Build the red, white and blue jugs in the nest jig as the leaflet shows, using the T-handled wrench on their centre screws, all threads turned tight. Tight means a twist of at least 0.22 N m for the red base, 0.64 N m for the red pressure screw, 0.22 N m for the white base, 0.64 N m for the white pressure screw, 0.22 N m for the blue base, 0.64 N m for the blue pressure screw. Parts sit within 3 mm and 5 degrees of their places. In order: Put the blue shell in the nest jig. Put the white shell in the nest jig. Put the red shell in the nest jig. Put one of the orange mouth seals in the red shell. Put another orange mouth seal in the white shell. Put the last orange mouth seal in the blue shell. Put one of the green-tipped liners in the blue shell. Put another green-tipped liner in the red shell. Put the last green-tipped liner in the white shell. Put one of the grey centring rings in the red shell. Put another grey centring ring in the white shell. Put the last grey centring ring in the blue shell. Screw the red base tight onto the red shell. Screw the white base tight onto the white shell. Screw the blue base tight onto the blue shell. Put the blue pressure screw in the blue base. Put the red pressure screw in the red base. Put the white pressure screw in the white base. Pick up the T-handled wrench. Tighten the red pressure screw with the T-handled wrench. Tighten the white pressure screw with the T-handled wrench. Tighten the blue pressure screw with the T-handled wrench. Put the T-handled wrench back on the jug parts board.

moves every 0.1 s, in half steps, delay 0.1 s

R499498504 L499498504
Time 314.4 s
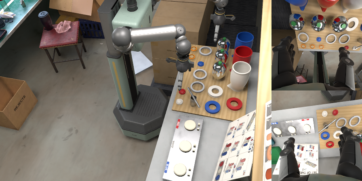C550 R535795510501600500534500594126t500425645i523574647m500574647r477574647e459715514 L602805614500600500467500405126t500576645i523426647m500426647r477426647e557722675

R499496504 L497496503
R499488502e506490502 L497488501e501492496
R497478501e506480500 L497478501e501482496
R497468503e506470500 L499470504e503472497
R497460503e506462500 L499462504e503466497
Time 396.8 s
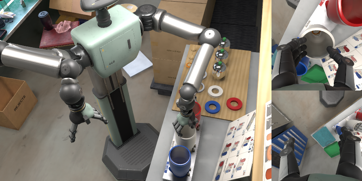C550 R426735398500600500578500562126t500425645i523574647m500574647r477574647e359654433 L532824445500600500595500531058t500539645i523463647m500463647r477463647e564722503

L498484506500528500500t500507500i500493500m500493500r500493500e499480497
L499480504500530500500t500510500i500490500m500490500r500490500
L499484504500526500500t500512500i500489500m500489500r500489500
L498492506t500512500i500488500m500488500r500488500
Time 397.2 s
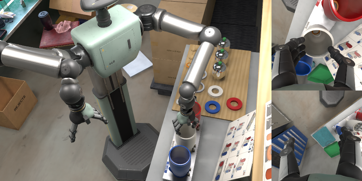C550 R426735398500600500578500562126t500425645i523574647m500574647r477574647e359654433 L532822445500600500599500514072t500545645i523456647m500456647r477456647e564718503

L501496504500504500500t500512500i500488500m500488500r500488500
L501498503t500512500i500488500m500488500r500488500
Lt500514500i500489500m500489500r500489500
Lt500513499i500489499m500489499r500489499
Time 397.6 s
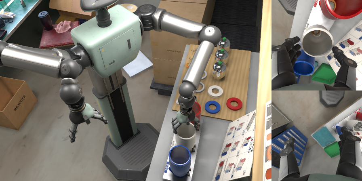C550 R426735398500600500578500562126t500425645i523574647m500574647r477574647e359654433 L532821445500600500600500510100t500559646i523441647m500441647r477441647e564718503

Lt500511500i500489500m500489500r500489500
Lt500508500i500492500r500492500
Lt500506500m500495500
Li500499500r500499500
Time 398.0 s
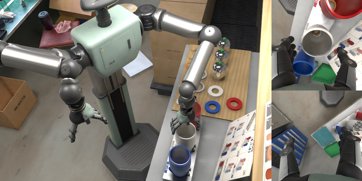C550 R426735398500600500578500562126t500425645i523574647m500574647r477574647e359654433 L532821445500600500600500510125t500571645i523429647m500429647r477429647e564718503

hold
hold
hold
L499510502
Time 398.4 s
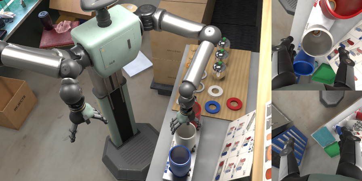C550 R426735398500600500578500562126t500425645i523574647m500574647r477574647e359654433 L532821445500600500600500510126t500574645i523428647m500428647r477428647e564718503

L499524502
L499532502
L499534502
L499526504
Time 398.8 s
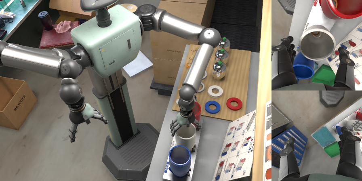C550 R426735398500600500578500562126t500425645i523574647m500574647r477574647e359654433 L532828445500600501600500510126t500574645i523428647m500428647r477428647e563722502

L499514504
L499506502
hold
hold
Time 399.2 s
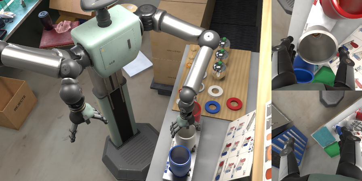C550 R426735398500600500578500562126t500425645i523574647m500574647r477574647e359654433 L532830445500600500600500510126t500574645i523428647m500428647r477428647e563723502

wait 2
Lt500497500i500503500m500503500r500503500
L501500503t500493500i500507500m500506500r500507500
Lt500491500i500509500m500509500r500509500
L501500504t500490500i500510500m500510500r500510500
Lt500491499i500510499m500510499r500510499
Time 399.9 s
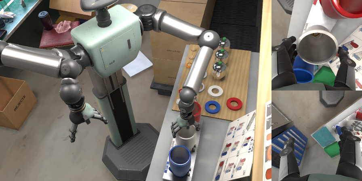C550 R426735398500600500578500562126t500425645i523574647m500574647r477574647e359654433 L532830445500600500600500510110t500565645i523438647m500437647r477438647e563723502

Lt500500499i500510500m500506500r500510500
Lt500494502i500502501m500504501r500501501
Lt500479504i500505502m500509502r500505502
Lt500467504i500509502m500513503r500509502
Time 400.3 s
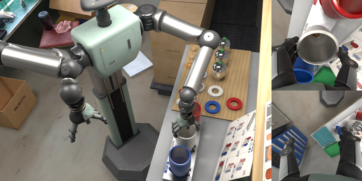C550 R426735398500600500578500562126t500425645i523574647m500574647r477574647e359654433 L532830445500600500600500510108t500564645i523443647m500439647r477442647e563723502

Li500511501m500515502r500512501
L499498502t500468499i500517500m500521501r500517500
L499488502m500522501r500518500
L499474502
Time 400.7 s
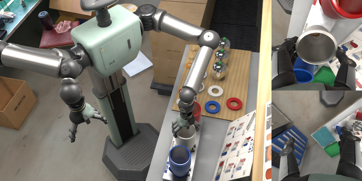C550 R426735398500600500578500562126t500425645i523574647m500574647r477574647e359654433 L532829445500600500600500510106t500562646i523443647m500439647r477443647e563723502

L499462504t500468500r500516501
L496458505501500503500
L488470513507500511500
L479488521515500518500
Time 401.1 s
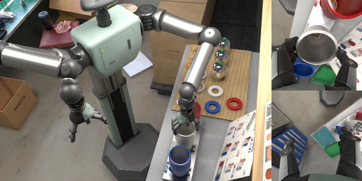C550 R426735398500600500578500562126t500425645i523574647m500574647r477574647e359654433 L531822446497600502599503510106t500563645i523444647m500439647r477443647e564719503

L475494526520500523500e495504488
L471492526521500526500e493504489
L470490528521500526500e492498485
L470486528521500526500e489490482
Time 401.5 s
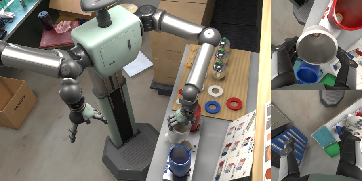C550 R426735398500600500578500562126t500425645i523574647m500574647r477574647e359654434 L524821452479596518597519512106t500563645i523444647m500439647r477443647e563720501

L471484526521500526500e488494479
L473482525521500526500e486496479
L473480525521500526500e485492476
L476480524519500525500e486496479
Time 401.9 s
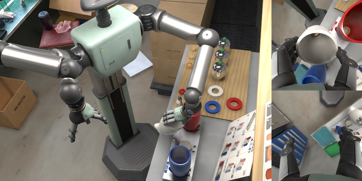C550 R426735398500600500578500562126t500425645i523574647m500574647r477574647e359654434 L518817457461586532592535516106t500563645i523444647m500439647r477443647e561718498

L481482519515500519500e486496483
L488486513510500514500e488494484
hold
hold
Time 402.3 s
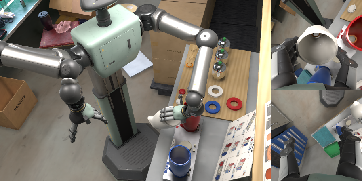C550 R426735398500600500578500562126t500425645i523574647m500574647r477574647e359654433 L515814459452579539588544519106t500563645i523444647m500439647r477443647e559717496

hold
hold
L501498504502500501500
hold
L499498504
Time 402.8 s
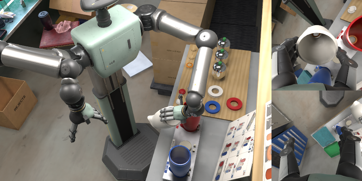C550 R426735398500600500578500562126t500425645i523574647m500574647r477574647e359654433 L515814459452579539588543519106t500563645i523444647m500439647r477443647e559717495

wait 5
L501498504
hold
hold
hold
L498498508507502504500
